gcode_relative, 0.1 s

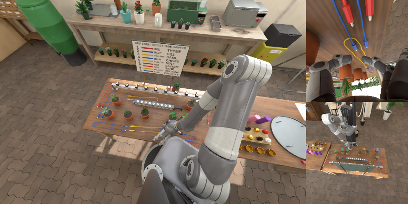R 220 256 53, -23 47 -85, -97 -13 19, 24, tips 0 -25 158, 30 125 157, 0 22 160, -30 124 157. Base. Head 35 61. Camera -6 195 927, 40 28 -87, 57 -82 0

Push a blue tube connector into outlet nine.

G91 G1 X-0.4 Y0.4 Z-3.4 A-0.2 B0.2 C-0.7 S24.0
